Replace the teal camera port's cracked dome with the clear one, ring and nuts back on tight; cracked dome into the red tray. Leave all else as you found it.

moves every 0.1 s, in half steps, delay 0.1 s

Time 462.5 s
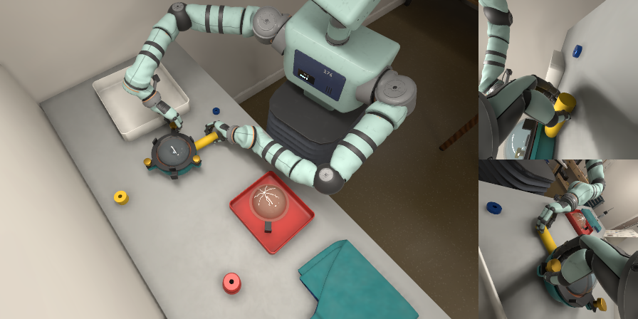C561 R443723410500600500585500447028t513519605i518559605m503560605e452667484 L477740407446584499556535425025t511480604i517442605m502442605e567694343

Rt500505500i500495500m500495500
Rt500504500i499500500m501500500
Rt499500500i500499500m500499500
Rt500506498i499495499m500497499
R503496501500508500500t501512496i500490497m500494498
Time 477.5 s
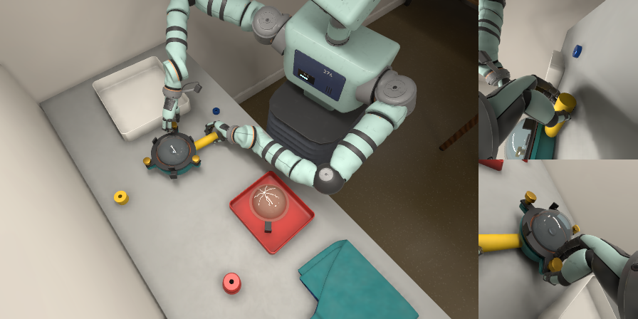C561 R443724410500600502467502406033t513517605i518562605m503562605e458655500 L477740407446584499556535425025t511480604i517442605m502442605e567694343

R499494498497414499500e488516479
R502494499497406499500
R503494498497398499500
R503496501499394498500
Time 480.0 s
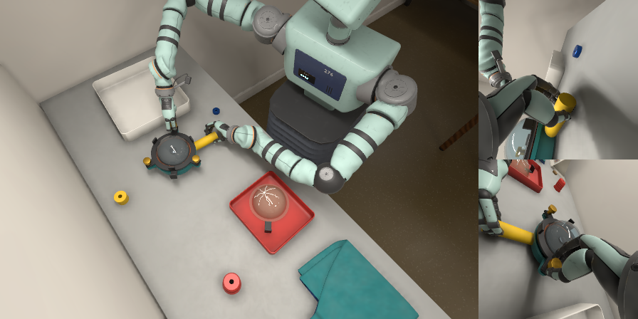C561 R443724410500600501493501400018t514526605i518556606m503557605e458654500 L477740407446584499556535425025t511480604i517442605m502442605e567693343

R500498500500588500500
R500498500498596501500
R497496499499604503500e479518449
R497498499501608502500
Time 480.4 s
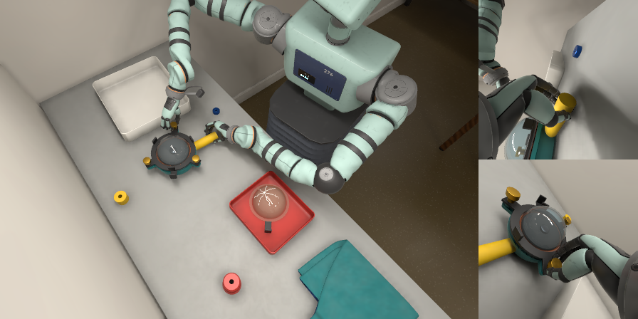C561 R443724410501600500432501426018t514526605i518556606m503557605e457655498 L477740407446584499556535425025t511480604i517442605m502442605e567693343

R498498501502608503500
R498496501502606503500e483508405
R500496500502598503500
R501496502502562503500
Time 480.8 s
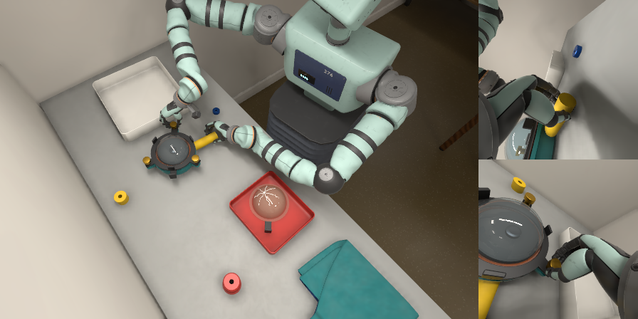C561 R443724410501600499400501499018t515524605i518555606m503555605e452658481 L477740407446584499556535425025t511480604i517442605m502442605e567693343

R501496502501522502500
hold
hold
R501498502500496500500t499509497i500494498m500498499
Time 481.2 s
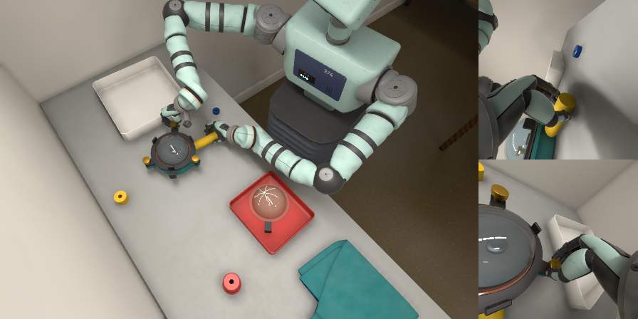C561 R443724410500600500404500526018t514524605i518555606m503555605e452657474 L477740407446584499556535425025t511480604i517442605m502442605e567693343

R503498501500486500500t499500500i500499500m500499500
R504498502500450500500t500499500i500501500m500501500
R504498502500414500500t500499500i500502500m500502500
R504498502500396500500t500499500i500502500m500503500
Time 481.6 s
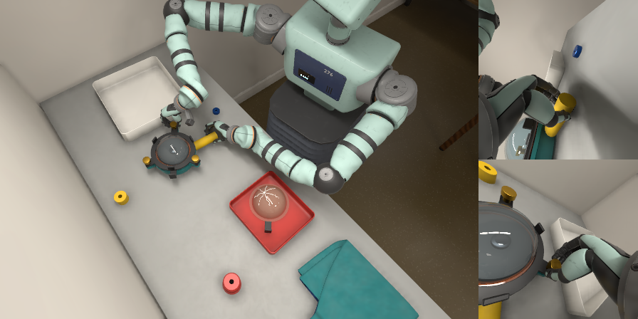C561 R443724410500600500402500517020t514523605i518555606m503556605e452658478 L477740407446584499556535425025t511480604i517442605m502442605e567693343

R504496499500392500500t500498500i500503500m500504500
R504494499497392499500t499493499i500506499m500506500
R506494501497392499500t499494499m500504500
R506494501497400499500t499496499i500503500m501502500
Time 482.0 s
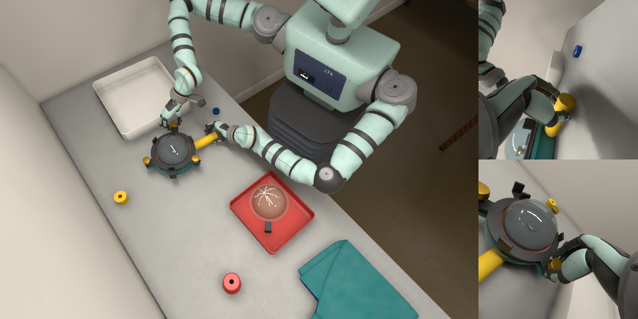C561 R443724410501600501422501437028t514520605i518559606m503560605e456657495 L477740407446584499556535425025t511480604i517442605m502442605e567693343

R503494501497408499500t499500500
R500494500497412499500i500499500
R499492498497416499500
R499494498497414499500
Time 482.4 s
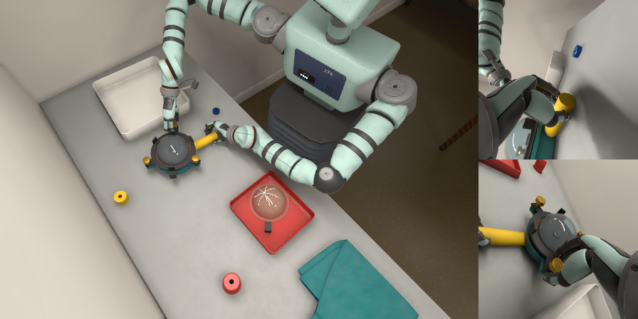C561 R443724411501600502482502402033t513516605i518563605m504562605e458654500 L477740407446584499556535425025t511480604i517442605m502442605e567693343

R501494497496406501500e483528465
R503494498497396499500
R503494498497394499500
R502494499497400499500
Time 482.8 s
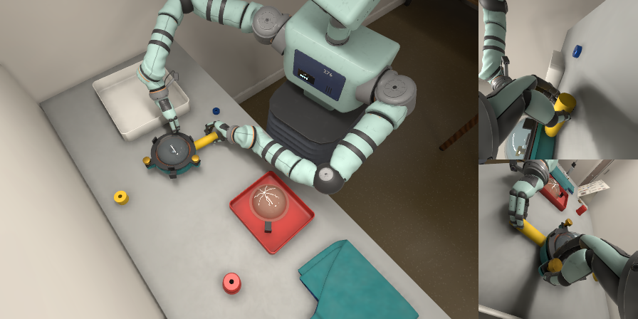C561 R443724411500600501550501414033t513517605i518562605m504562605e455660494 L477740407446584499556535425025t511480604i517442605m502442605e567694343

R502496499500438500500
R502496499500478500500
hold
hold
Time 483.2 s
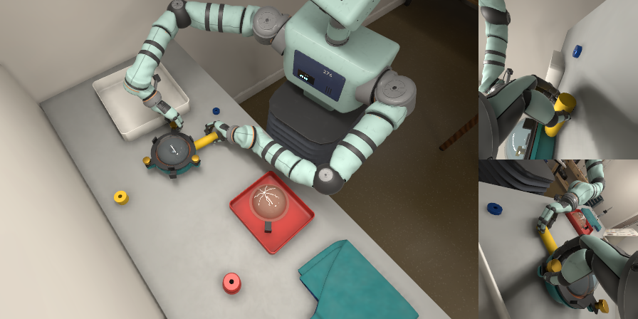C561 R443724411501600500584500446033t513517605i518562605m504562605e452665485 L477740407446584499556535425025t511480604i517442605m502442605e567694343

R501496502t500503500i500498500m500498500
Rt500506500i500496500m500495500
hold
Rt500505500i500496500m500495500
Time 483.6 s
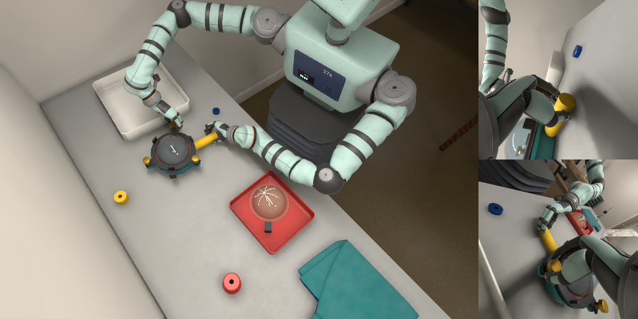C561 R443724411500600500584500446029t513519605i518560605m504560605e452665485 L477740407446584499556535425025t511480604i517442605m502442605e567694343

Rt500505500i500496500m500495500
Rt499500500i500496500m500495500
Ri500496501m500501500
R503496501501508502500t500505498i500499499m500499499
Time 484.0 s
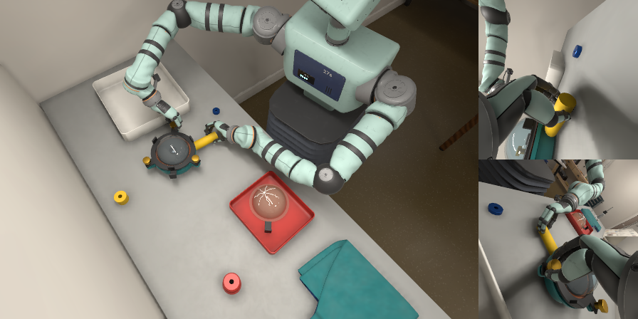C561 R443724411500600500584500446021t513522605i518556605m504556606e452665485 L477740407446584499556535425025t511480604i517442605m502442605e567694343

R503498501501544502500t501513496i499496498m500497498
R503498501500584500500t501517495i499493497m500494498e514468556
R503496501498602501500t501513496i499493498
R502496499499604503500t501514496i500492498
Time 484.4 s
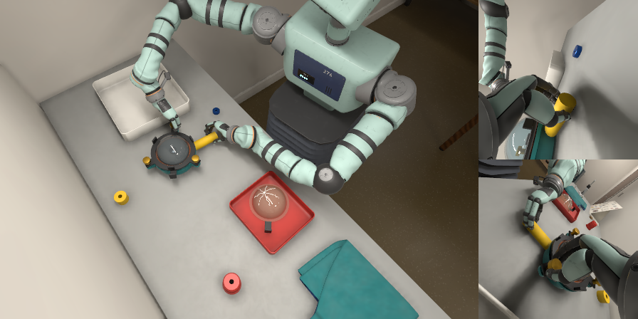C561 R443724411500600501554501416019t513525604i518556605m503556605e454661491 L477740407446584499556535425025t511480604i517442605m502442605e567694343

R502496499500596500500t501515496i500491498m500493498
R502496499497588499500i499490497
R503496501498584501500
R504498499500582500500
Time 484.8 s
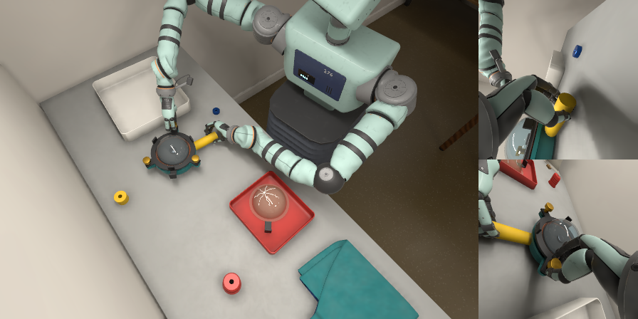C561 R443724411500600501486501401018t514525604i518556605m503556605e458654500 L477740407446584499556535425025t511480604i517442605m502442605e567694343

R502498499500586500500
R502496499499594503500
R500496500499602503500
R499498498499606503500
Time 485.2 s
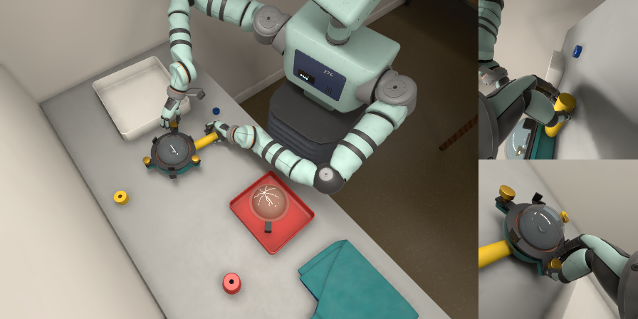C561 R443724410501600501427501432019t514525604i518556605m503556605e457654498 L477740407446584499556535425025t511480604i517442605m502442605e567694343

R500496500501608502500e477516414
R500496500501608502500
R500496500501602502500
R501496502501564502500t499516495
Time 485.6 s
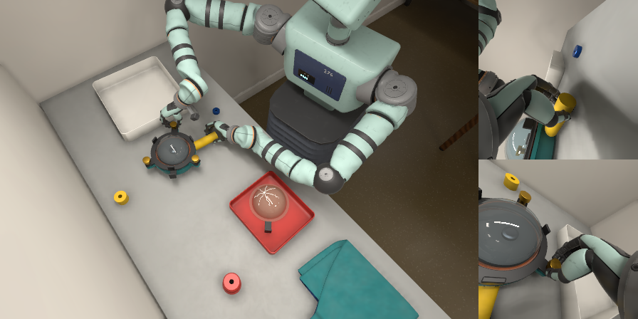C561 R443724410501600500400501496019t514524605i518555605m503555605e452657481 L477740407446584499556535425025t511480604i517442605m502442605e567694343

R501496502501524502500
hold
hold
R503496501500496500500t499513496i500493498m501496498
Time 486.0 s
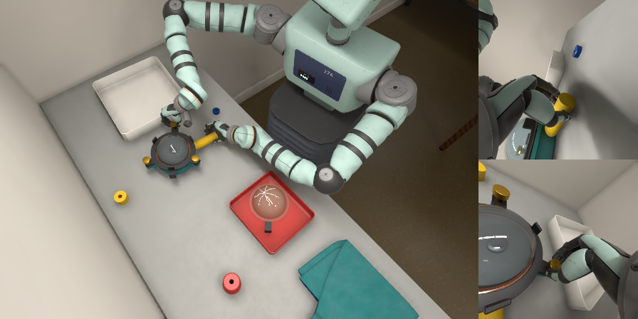C561 R443724410500600500403500525019t514524605i518555605m503555605e452657474 L477740407446584499556535425025t511480604i517442605m502442605e567694343

R503496501500486500500t499505499i500497500m500498500
R503498501502452499500t500499500i500501500m500501500
R503498501502416499500t500499500
R504498502500398500500t500498500i500502500m500502500e513494583
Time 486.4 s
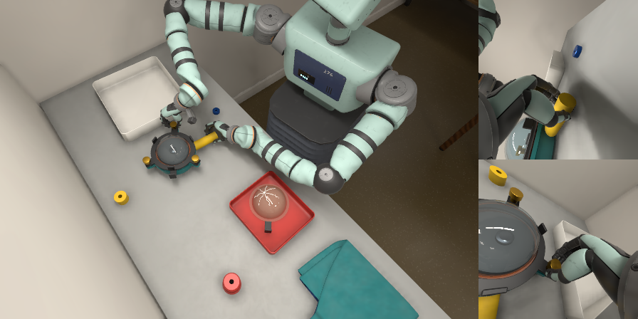C561 R443724410500600500400500509020t514523605i518556605m503556606e452658478 L477740407446584499556535425025t511480604i517442605m502442605e567694343

R504496502498392501500t500498500i500502500m500502500
R506494501497392499500t499494500i500506500m500505500
R506496501499394498500m500505500
R504496502499402498500t499496500
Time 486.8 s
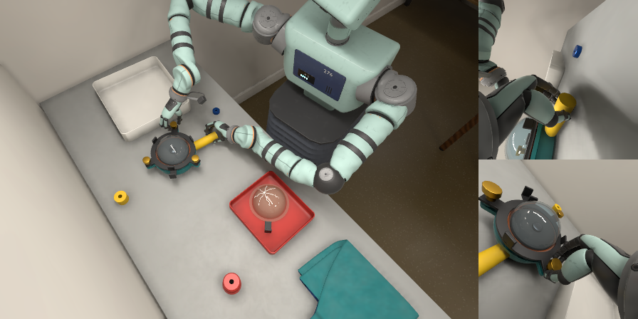C561 R443724410500600502430501429028t514519605i518560605m503559605e456655495 L477740407446584499556535425025t511480604i517442605m502442605e567694343

R501494502497410499500t499499500i500501500
R500494500497414499500
R500494500497416499500
R499494498497416499500
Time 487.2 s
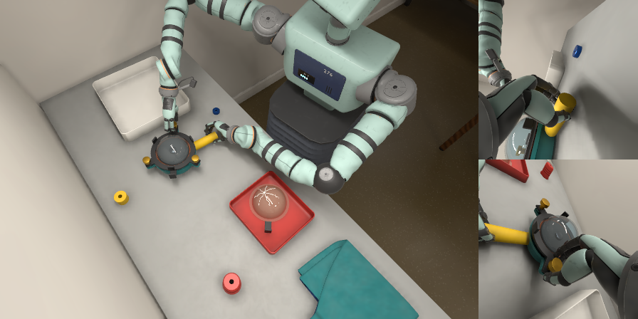C561 R443724411500600502490502401033t513516605i518562605m503562606e458653500 L477740407446584499556535425025t511480604i517442605m502442605e567694343

R501494497498406497500
R503494498498398497500
R503496498497396499500e478536433
R502496499497402499500
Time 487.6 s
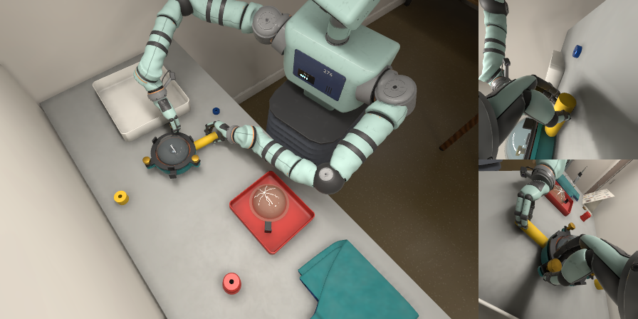C561 R443724411500600501558501419033t513517605i518562605m503562606e455660494 L477740407446584499556535425025t511480604i517442605m502442605e567694343

R502494499500438500500
hold
hold
R503496501500500500500
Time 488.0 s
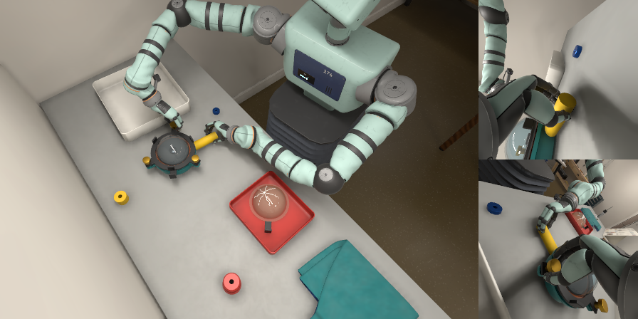C561 R443724411500600500584500446033t513517605i518562605m503562606e452664485 L477740407446584499556535425025t511480604i517442605m502442605e567694343

hold
Rt500505500i500498501m500497500
R502496503t500507500i500496501m500494500
Ri500495500
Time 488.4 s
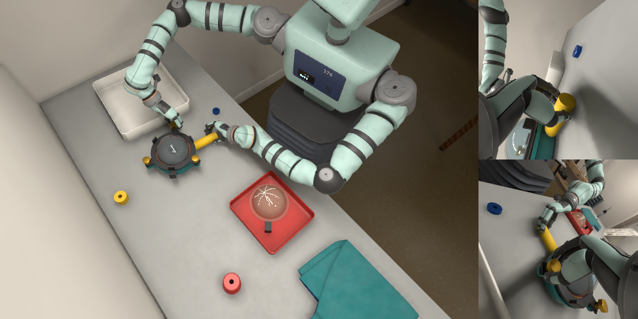C561 R443724411500600500584500446030t513518605i518562606m503561606e452664484 L477740407446584499556535425025t511480604i517442605m502442605e567694343

R502496503t500506500i500493500m500494500
Rt500505500i500493500m500494500
Rt500500499i500494499m501499499
Rt500507498i500496498m501497498
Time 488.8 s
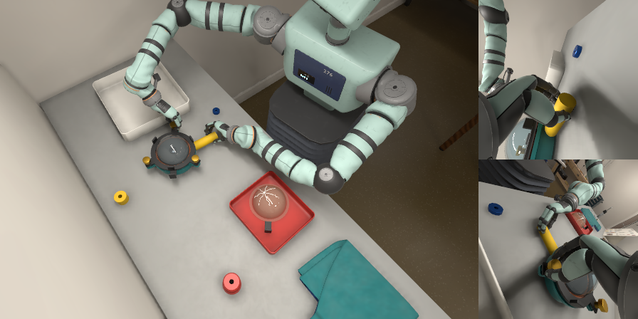C561 R443724411500600500584500446021t513523605i518556606m503556606e453663485 L477740407446584499556535425025t511480604i517442605m502442605e567694343

Rt501513496i500493497m501495498
R503498501500508500500t501519494i499490496m500493497
R503496501500544500500t501515496i499491498m500494498
R504496499501584502500t501511497i499493498
R503496501501602502500t501512496
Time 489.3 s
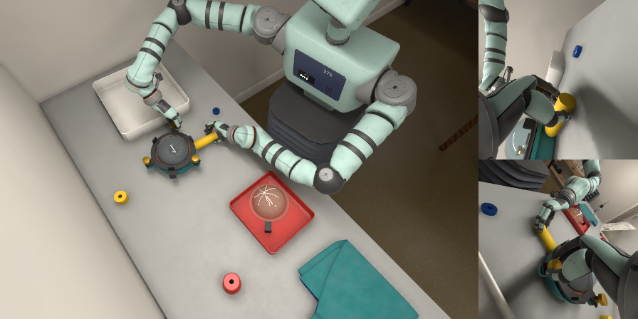C561 R443724411500600500575500434019t513525604i518555605m503556605e453662488 L477740407446584499556535425025t511480604i517442605m502442605e567694343

R500498500500604500500t501513496i499491497
R500498500498596501500t501515495i499490497m500493498
R503498501498586501500t500515495i499488496
R503498501498582501500i499488497
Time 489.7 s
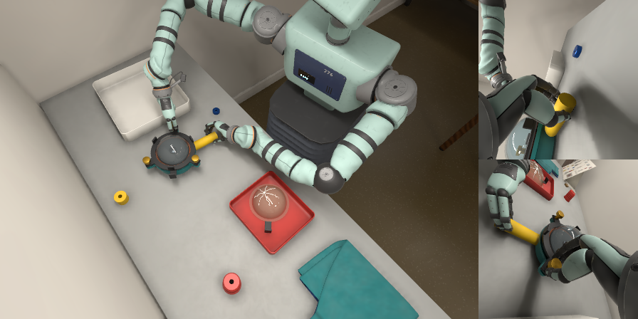C561 R443724411500600501510501401019t514525604i518556605m503557605e457655499 L477740407446584499556535425025t511480604i517442605m502442605e567694343

R503498501500582500500m501492498
R501498502500582500500e495500486
R500498500499590503500 Lt512448462i502538478m502525488
R498498501499602503500
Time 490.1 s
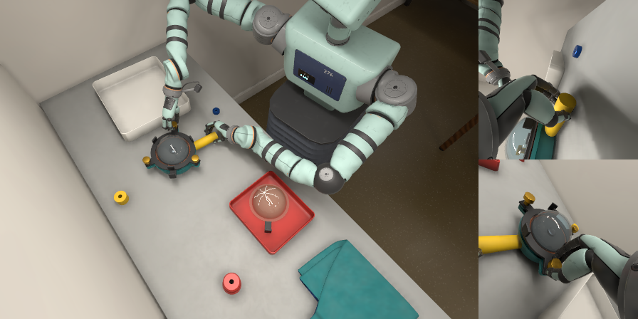C561 R443724410501600501451501413018t514526604i518556605m503557606e458653500 L477740407446584499556535425025t511480604i517442605m502442605e567694343

R498498501499608503500
R498498501501606502500e477516414 Lm499523490
R498496501501606502500t498516495i500490497m500494498
R500496500501602502500
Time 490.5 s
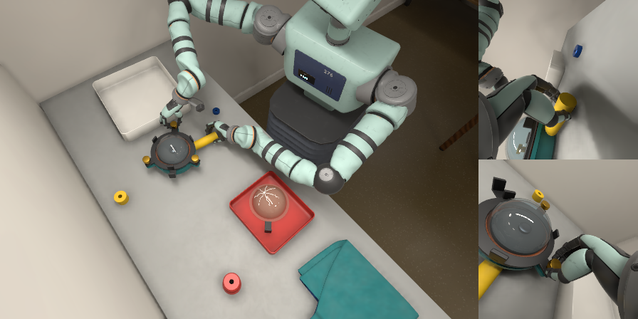C561 R443724410501600499404501473018t515524604i518555605m504555605e454656487 L477740407446584499556535425025t512480604i517442605m506442605e567694343

R500496500502568503500
R501496502502526503500
hold
R502496503500500500500
